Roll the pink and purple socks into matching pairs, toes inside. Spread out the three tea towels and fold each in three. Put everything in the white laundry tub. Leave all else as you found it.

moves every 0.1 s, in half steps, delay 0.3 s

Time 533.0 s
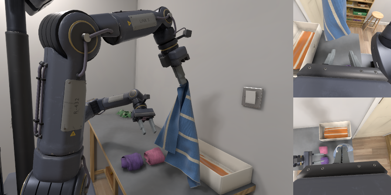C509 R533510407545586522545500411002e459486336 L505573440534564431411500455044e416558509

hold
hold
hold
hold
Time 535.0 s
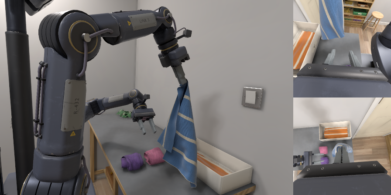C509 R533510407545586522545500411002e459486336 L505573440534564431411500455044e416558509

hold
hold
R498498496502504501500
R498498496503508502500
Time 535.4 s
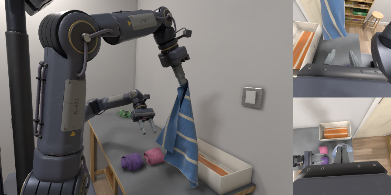C509 R533510407545586522545500411002e459486336 L505573440534564431411500455044e416558509

R498498496505514506500
R498498496507518507500
R498498496507522507500
R495496496509524509500
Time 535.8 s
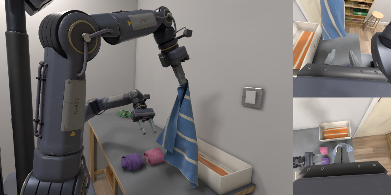C509 R533510406544587522539503408002e459486337 L505573440534564431411500455044e416558509

R495498496511524508500
R498498496511524508500
R498498496509524509500
R498498496509524509500e495502516
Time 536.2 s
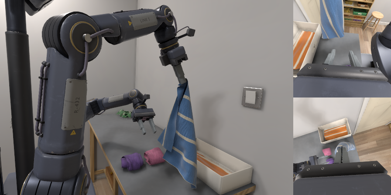C509 R532510406542588520523511403002e459486339 L505573440534564431411500455044e416558509

R495498496510524510500
R495498496510524510500
R496500495510524507500
R498500496510524507500
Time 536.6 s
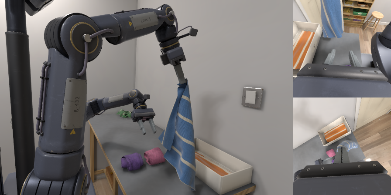C509 R532510406540590519504519402002e458486342 L505573440534564431411500455044e416558509

R497498498510524507500
R497498498510524507500
R495500496510526507500
R496500495510526507500
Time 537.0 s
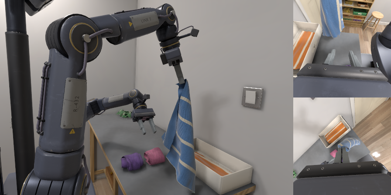C509 R531510406538591518484526405002e458486343 L505573440534564431411500455044e416558509

R496500495507524507500
R495502496507524507500
R497502498510526507500
R498500496510526507500
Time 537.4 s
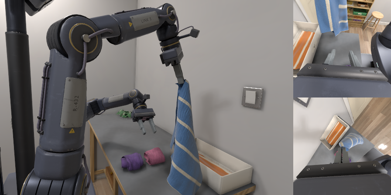C509 R531510405536592517466530411002e458486344 L505573440534564431411500455044e416558509

R498500496508524506500
R497502498508524506500
R497502498508522506500
R498504496506518505500
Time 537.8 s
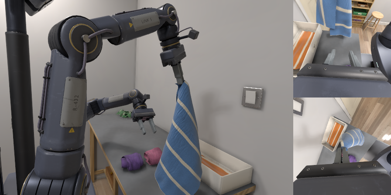C509 R531511405534592516447533422002e458486346 L505573440534564431411500455044e416558509

R498512496504514505500
R497520498502510504500
R498526499502506504500
R500532497502504504500
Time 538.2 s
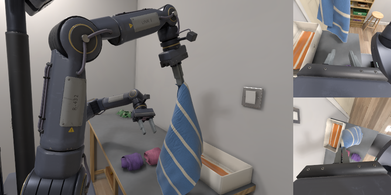C509 R530512405533593516436534432002e457486346 L505573440534564431411500455044e416558509

R499536494500506503500
R498534496502506501500e491498499
R498524499502504501500
R498516499
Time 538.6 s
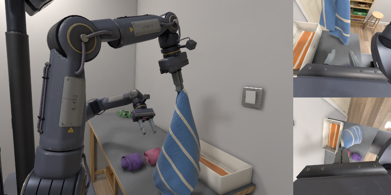C509 R530519405531594515432533435002e457486345 L505573440534564431411500455044e416558509

R500508497
hold
hold
hold
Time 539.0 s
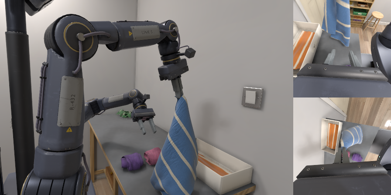C509 R530524405531594515430533436002e456486345 L505573440534564431411500455044e416558509

hold
hold
hold
R498500496500502500500
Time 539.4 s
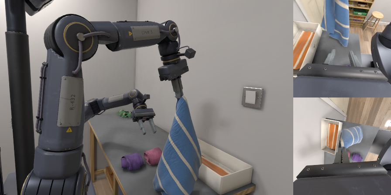C509 R530524405531594515430533436002e456486345 L505573440534564431411500455044e416558509

hold
hold
hold
hold
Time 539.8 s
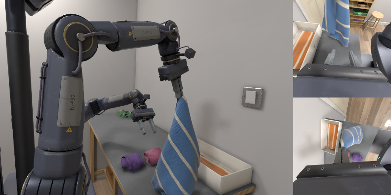C509 R530524405531594515430533437002e455486345 L505573440534564431411500455044e416558509

hold
hold
hold
hold
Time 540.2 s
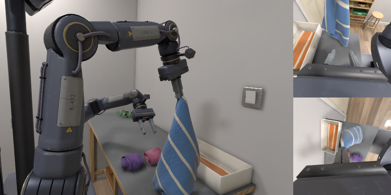C509 R530524405531594515430533437002e455486345 L505573440534564431411500455044e416558509

hold
hold
hold
hold
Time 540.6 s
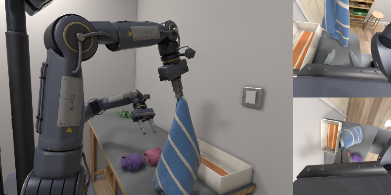C509 R530524405531594515430533437002e455486345 L505573440534564431411500455044e416558509

hold
hold
hold
hold
hold
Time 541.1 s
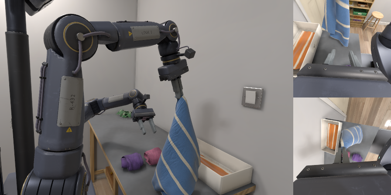C509 R530524405531594515430533437002e455486345 L505573440534564431411500455044e416558509

hold
hold
hold
hold
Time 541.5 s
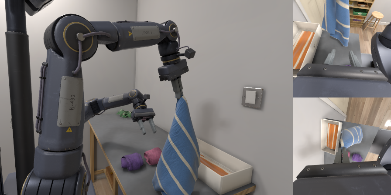C509 R530524405531594515430533437002e455486345 L505573440534564431411500455044e416558509

hold
hold
hold
L498498496501500498492
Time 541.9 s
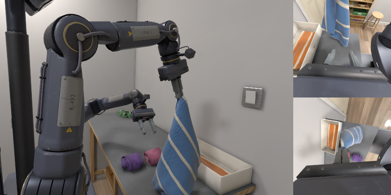C509 R530524405531594515430533437002e455486345 L505573440534564431411500455044e416558509

L497498493501496498500
L497498490500490500500
L498500486498480499500
L498502479497472498500
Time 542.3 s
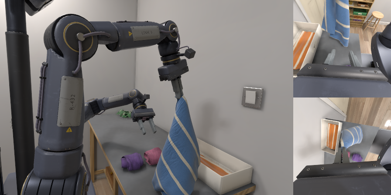C509 R530524405531594515430533437002e455486345 L505573439535564432411500454037e415557509

L502502474498468496500e471468496
L507502473498466496500
L511504471497466498500
L515506469497466498500
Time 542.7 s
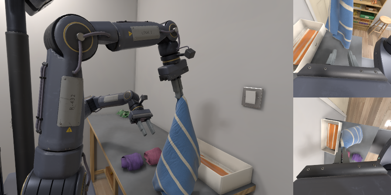C509 R530524405531594515430533437002e455486345 L505573436549562439422501438036e409552509

L519506467498466496500
L520506465498466496500
R500498497 L519506470497470498500
L519506477497476498500e522400425
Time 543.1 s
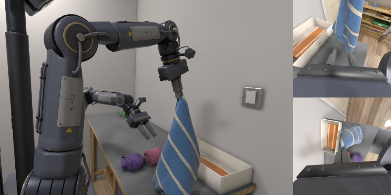C509 R530524405531594515430533437002e456486345 L508575429564560453440501420036e407534503

L520506480500480497500e527422428
L520510475500480497500e540456452
L526512472498478499500e561512497
L532514469497476498500e582546523
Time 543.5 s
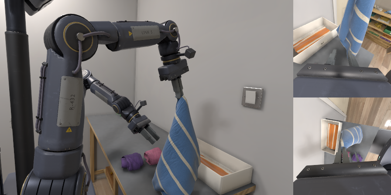C509 R530524405531594515430533437002e456486345 L513577424573558465456501410036e412510486

L541516468498474496500
L545518461499474494500
L538516468499478494500
L526510477500484497500
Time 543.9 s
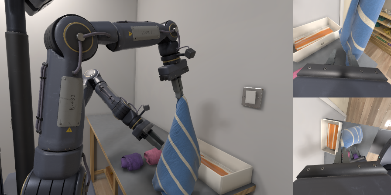C509 R530524405531594515430533437002e456486345 L520580417579557478473500404036e429517487

L514504488500492500500
L504502495
L498500499
hold
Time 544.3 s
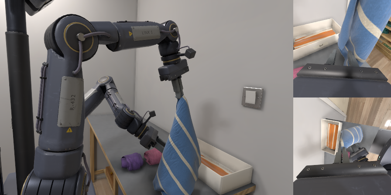C509 R530524405531594515430533437002e456486345 L527583412583555487485500401036e443522484

hold
hold
hold
hold
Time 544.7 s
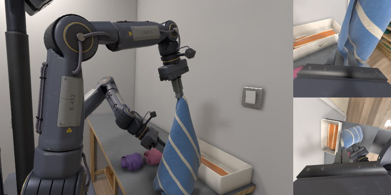C509 R530524405531594515430533437002e456486345 L527583412583555487485500401036e444523483

hold
hold
hold
hold
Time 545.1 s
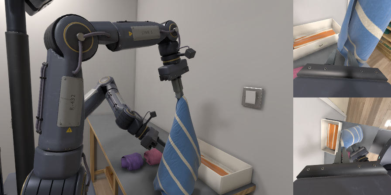C509 R530524405531594515430533437002e456486345 L527583412583555487485500401036e443523484

hold
hold
hold
hold
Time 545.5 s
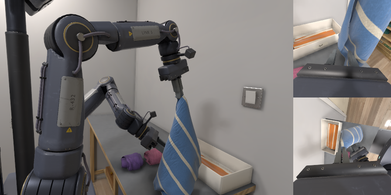C509 R530524405531594515430533437002e456486345 L527583412583555487484500401036e443523484

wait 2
L504502498
L510506500
L520510500
L524512500
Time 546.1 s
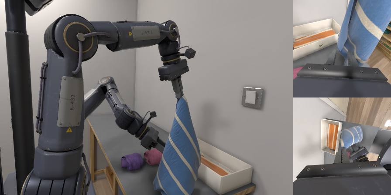C509 R530524405531594515430533437002e456486345 L527583412583555487485500401036e444523483

L526514499
L526514499498498499500
L526514499
L526512499
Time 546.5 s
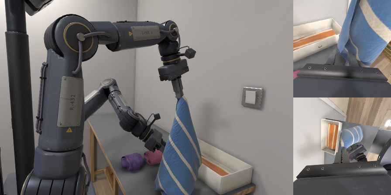C509 R530524405531594515430533437002e456486345 L532586412583555487485500401036e448526483

L520510500
L514506501
L506502499
L501500498
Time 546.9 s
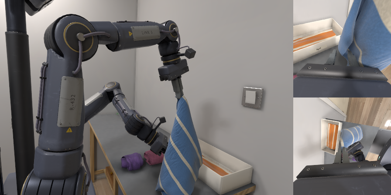C509 R530524405531594515430533437002e456486345 L538589412583555488485500401036e452530483

hold
hold
hold
hold
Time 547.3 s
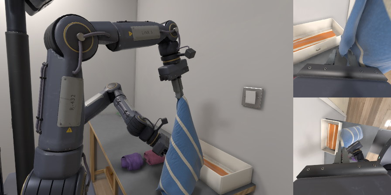C509 R530524405531594515430533437002e456486345 L539590412583555488485500401036e453531482

hold
hold
hold
hold
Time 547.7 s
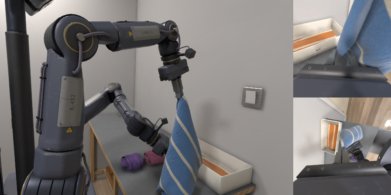C509 R530524405531594515430533437002e456486345 L539590412583555488485500401036e453531482

hold
hold
hold
hold
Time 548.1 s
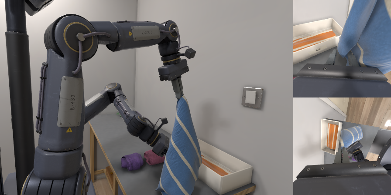C509 R530524405531594515430533437002e456486345 L539590412583555488485500401036e453531482

hold
hold
hold
hold
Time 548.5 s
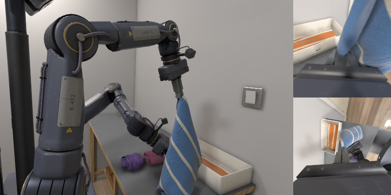C509 R530524405531594515430533437002e456486345 L539590412583555488485500401036e453531482

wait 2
L500498500501500498464
L503498500
L504498498
L504496498
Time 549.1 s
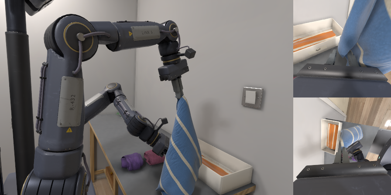C509 R530524405531594515430533437002e456486345 L539590412583554488485500401036e453531482

L504496498
L504498498500502500500
hold
hold
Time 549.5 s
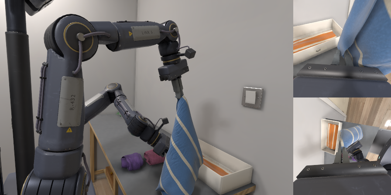C509 R530524405531594515430533437002e456486345 L540589412583554488485500401002e453531482

hold
hold
hold
hold
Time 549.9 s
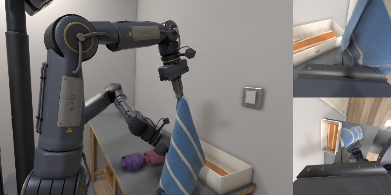C509 R530524405531594515430533437002e456486345 L541589412583554487485500401002e453531482

L498498499
hold
hold
hold
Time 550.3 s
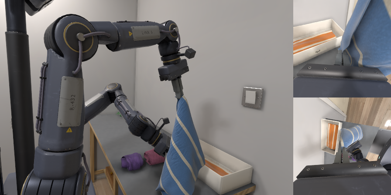C509 R530524405531594515430533437002e456486345 L541589412583554487485500401002e453531482

L498498499
hold
hold
hold
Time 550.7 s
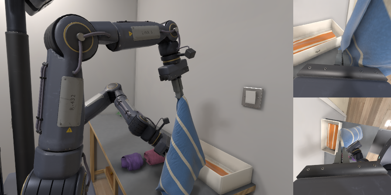C509 R530524405531594515430533437002e456486345 L541589412583554487485500401002e453531482

hold
hold
hold
R498498499 L495494506502502501500
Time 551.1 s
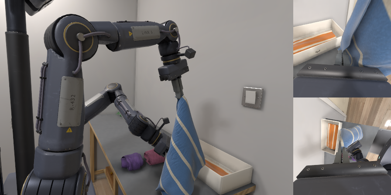C509 R530524405531594515430533437002e456486345 L541589412583554487485500401002e453531482

R500496500500498500500 L488488516500504503500
R502494501 L482482529501508506500
R504494501500498500500 L477476538501512508500
R504492501500498500500 L474470543503514510500
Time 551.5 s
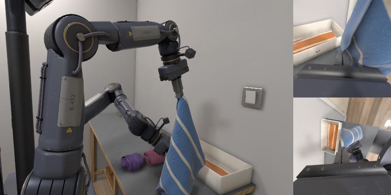C509 R531524405531594515430533436002e456486345 L540589413583555486483501401002e451529483

R507490500500496500500 L472468546505514511500
R507490500498496499500 L473464544505514511500e432454498
R507490500498496499500 L477460542503514510500e440478511
R507488500 L476460540505516511500e452504525
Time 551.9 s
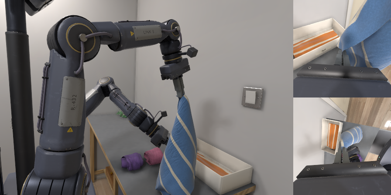C509 R532522405530594515431533435002e457486347 L535583422578560480475501403002e436518484

R507488500498498499500 L477462535510516510500
R508486499500496497500 L478458534517518507500
R508486499501494496500 L480456535523520506500
R508482499501494496500 L480454535526520504500
